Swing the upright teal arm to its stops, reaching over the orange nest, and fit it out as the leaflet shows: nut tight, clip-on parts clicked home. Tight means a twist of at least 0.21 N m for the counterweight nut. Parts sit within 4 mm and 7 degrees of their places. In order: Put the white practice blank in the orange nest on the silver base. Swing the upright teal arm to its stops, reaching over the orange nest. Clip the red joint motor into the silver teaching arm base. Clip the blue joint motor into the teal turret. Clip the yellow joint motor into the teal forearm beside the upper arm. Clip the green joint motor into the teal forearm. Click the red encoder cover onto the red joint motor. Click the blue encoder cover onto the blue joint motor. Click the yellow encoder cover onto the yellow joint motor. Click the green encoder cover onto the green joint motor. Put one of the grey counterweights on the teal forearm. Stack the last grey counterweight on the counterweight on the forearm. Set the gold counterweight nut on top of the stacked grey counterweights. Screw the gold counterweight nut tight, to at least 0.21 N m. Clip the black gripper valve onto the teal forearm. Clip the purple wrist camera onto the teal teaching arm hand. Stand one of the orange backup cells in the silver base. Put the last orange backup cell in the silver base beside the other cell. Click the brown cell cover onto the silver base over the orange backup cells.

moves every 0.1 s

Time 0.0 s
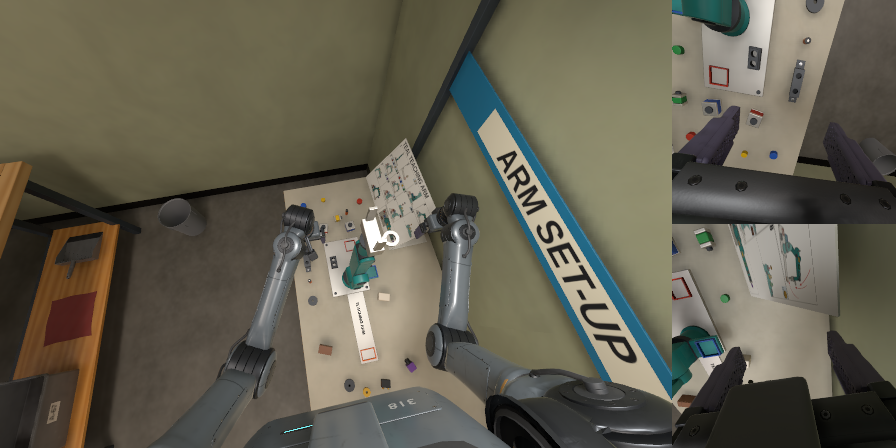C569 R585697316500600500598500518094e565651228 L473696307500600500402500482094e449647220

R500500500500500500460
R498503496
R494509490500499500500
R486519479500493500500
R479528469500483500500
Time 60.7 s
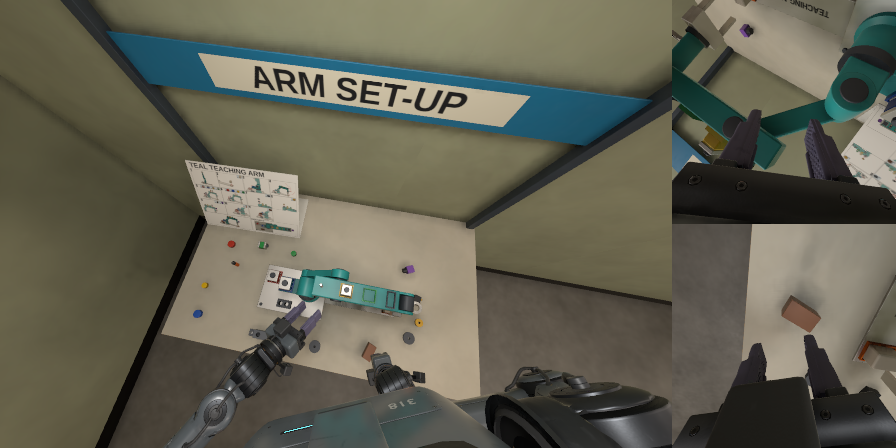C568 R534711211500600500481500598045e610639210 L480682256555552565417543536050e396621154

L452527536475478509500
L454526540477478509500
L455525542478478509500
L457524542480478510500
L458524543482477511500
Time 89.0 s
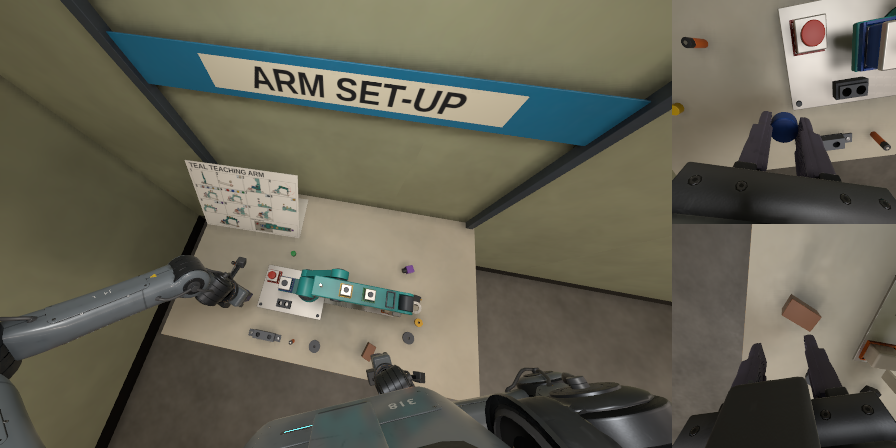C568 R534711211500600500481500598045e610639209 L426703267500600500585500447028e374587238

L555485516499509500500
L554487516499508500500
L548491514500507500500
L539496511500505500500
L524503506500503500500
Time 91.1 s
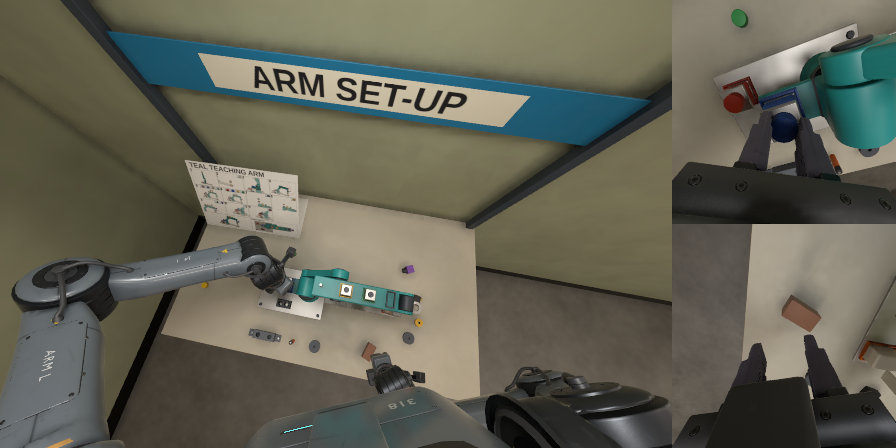C568 R534711211500600500481500598045e610639210 L456704275500600500576500435028e395595258

L500507499
hold
hold
L500504500
L500502500
L500501500
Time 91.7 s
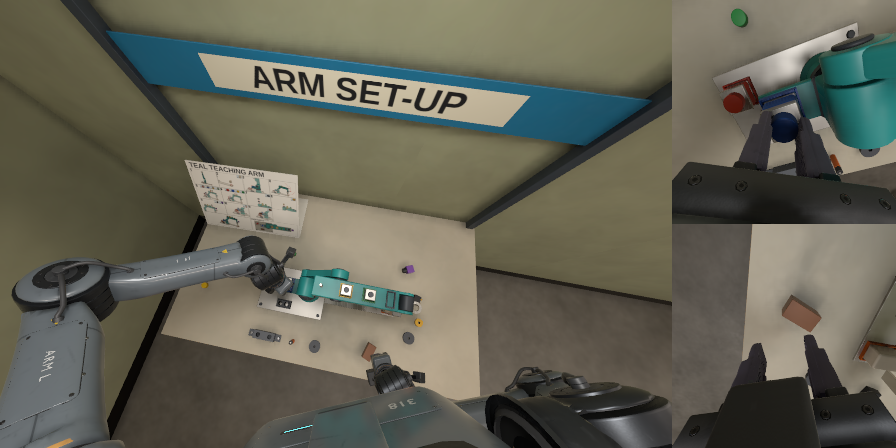C568 R534711211500600500481500598045e610639210 L456704275500600500576500435028e395595258

L500500500
L500499500
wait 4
L500498500500500500514
hold
hold
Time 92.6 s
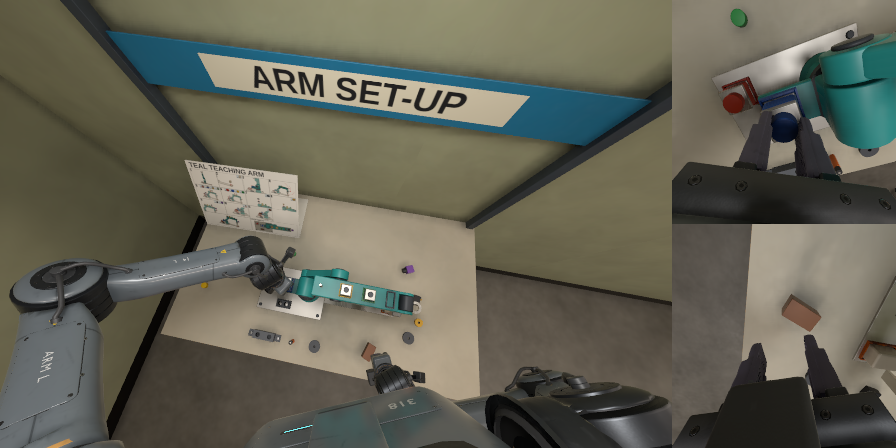C568 R534711211500600500481500598045e610639210 L455704275501600500576499435028e394595258

hold
hold
hold
L500496500
L500487500
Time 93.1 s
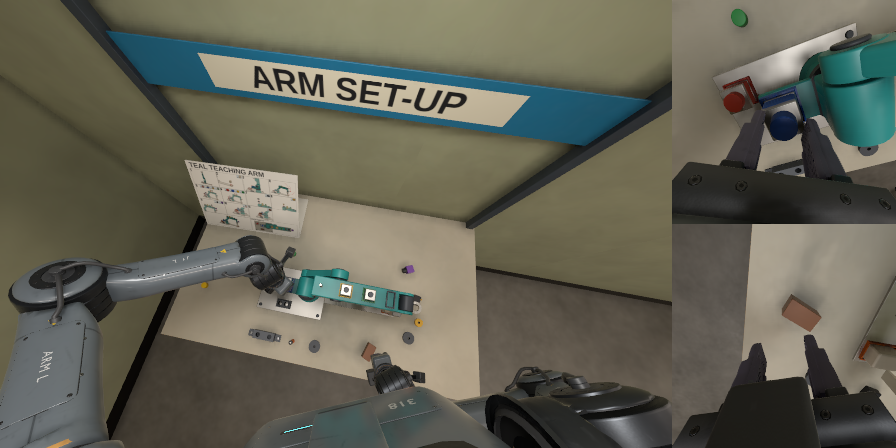C568 R534711211500600500481500598045e610639210 L456703275501600500576500435042e394595258

L488483500500497500500
L466487501500491500503e475484483
L448497501500486500500e467485472
L440508501500482500500
L439516500500480500500
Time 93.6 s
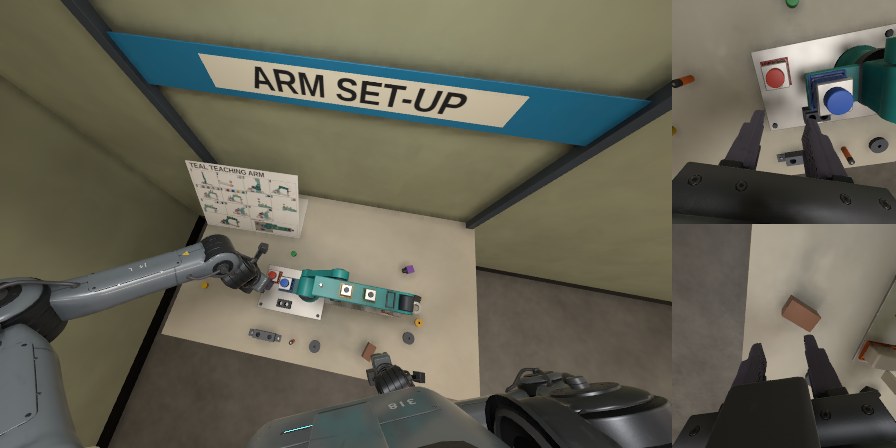C568 R534711211500600500481500598045e611639209 L436700276500600500587500451045e381588247

L439519500500478500500
L438520501500477500500
L438520501500477500500
L439520501500477500500
L439521502500477500500
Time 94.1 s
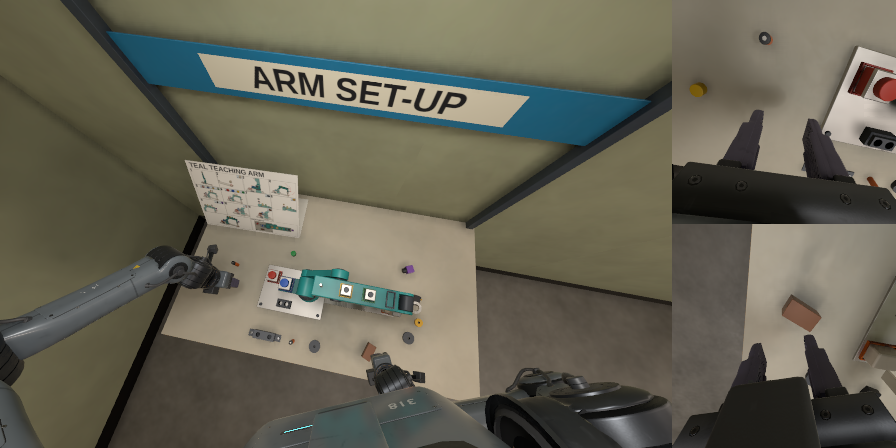C568 R534711211500600500481500598045e611639209 L402711276501600500600499492045e372589231

L440523501500478501500e498505492
L441525501500479501500
L448526501500482500500
L459527501501487500500
L474524501501491501500
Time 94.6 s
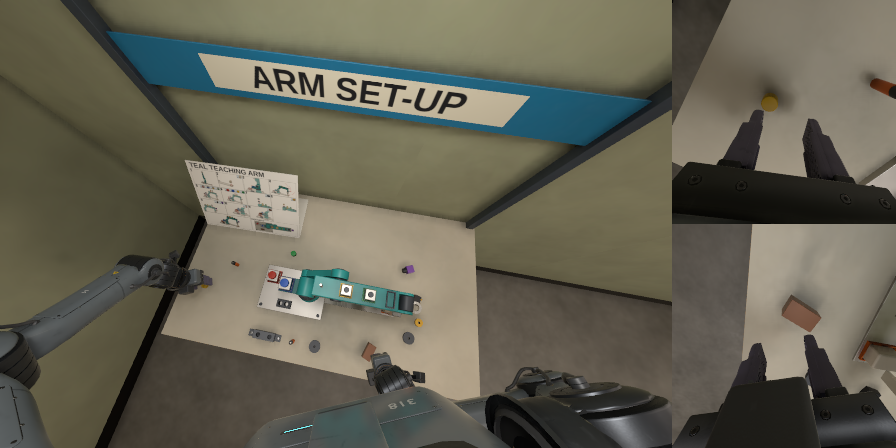C568 R534711211500600500481500598045e610639209 L372724277501600500596499528045e374596230

L488519500500495501500
L497512500500498500500
hold
L500501500
hold
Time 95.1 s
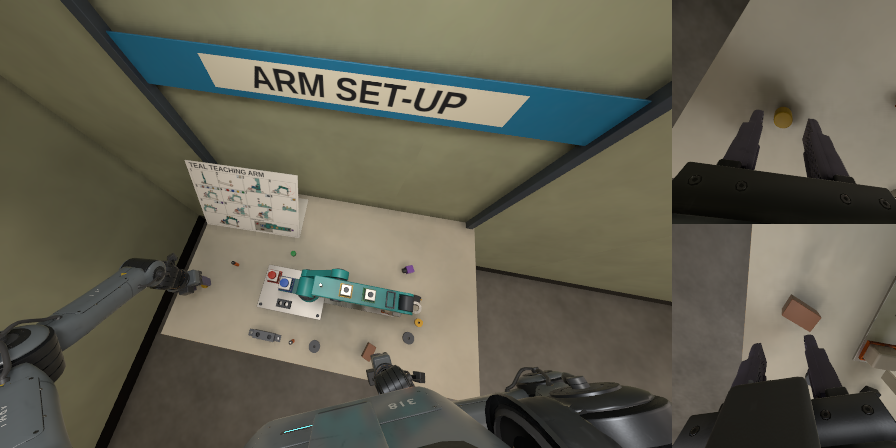C568 R534711211500600500481500598045e610639209 L369730277500600500595500533045e376601232

hold
hold
L500503499
L499507499
L500510499
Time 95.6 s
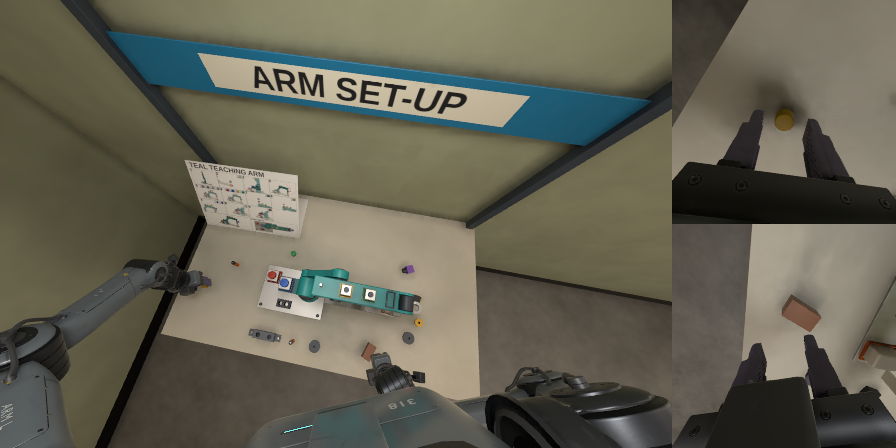C568 R534711211500600500481500598045e610639209 L368732276500600500595500532045e377602233

L501511500
L500509500
L500506500
L500503501
hold
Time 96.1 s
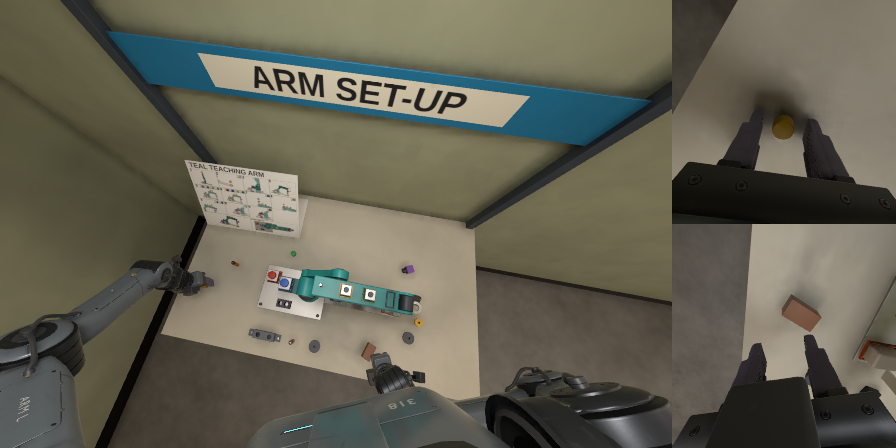C568 R534711211500600500481500598045e610639209 L369736277500600500595500532045e380605234

hold
L499500499500500500464
hold
L500500500
hold
hold
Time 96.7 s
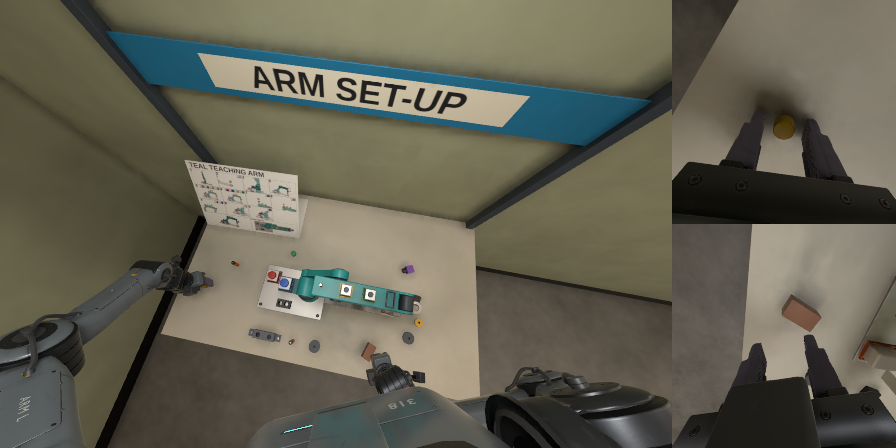C568 R534711211500600500481500598045e610639209 L369736277500600500595500532036e380605234

hold
hold
hold
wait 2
L500491500
L501480500
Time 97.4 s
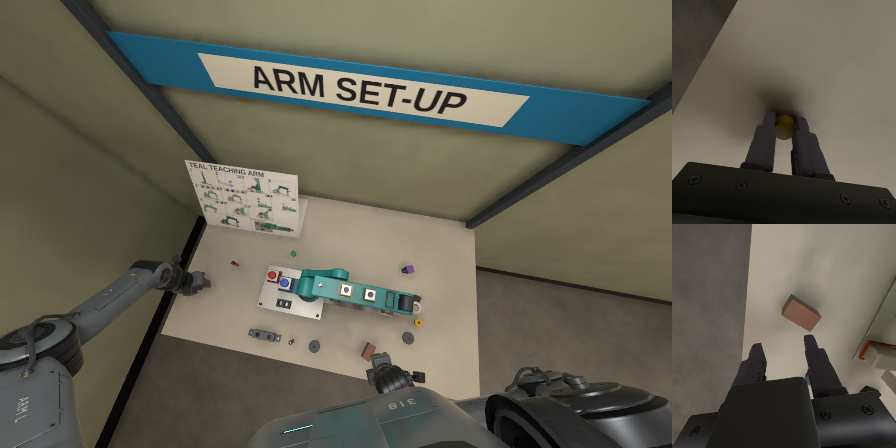C568 R534711211500600500481500598045e610639209 L369735277500600500595500532021e379604233

L508465499500501501500
L519454498500503500500
L530451498500504500500
L538453497499504499500e486472487
L543456496499505499500e491477493
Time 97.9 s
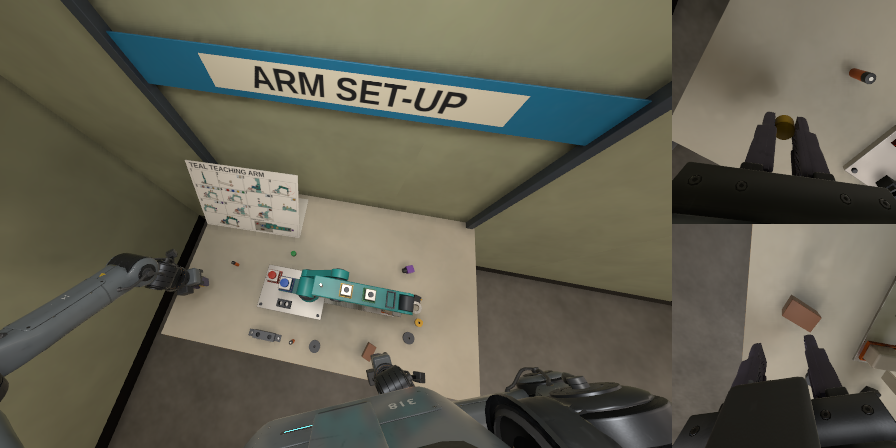C568 R534711211500600500481500598045e610639210 L381711276500600500596500528021e369588225

L545457496499506500500
L547458496499506500500
L548459496499505500500
L547460496499505500500
L547460496499506499500
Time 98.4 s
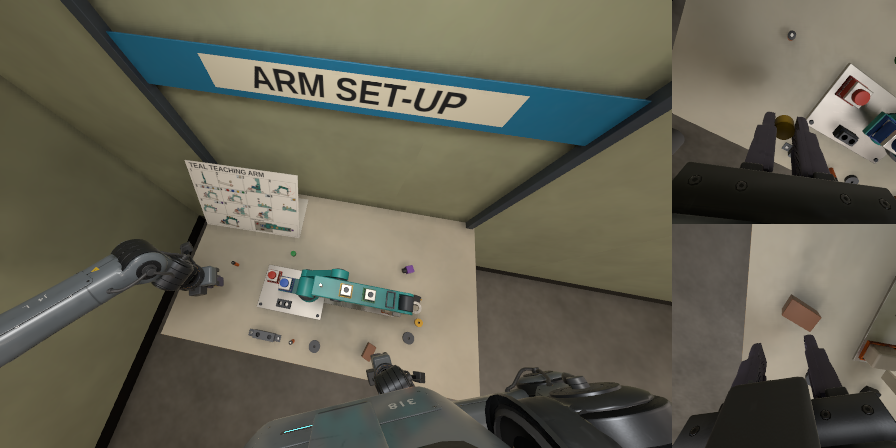C568 R534711211500600500481500598045e610639209 L406688273499600500598501517021e367580224

L548459496499507499500
L548459496500507500500e510489526
L548460497500506500500e513478534
L548460497499506500500e519466542
L549462496499506500500e526459545
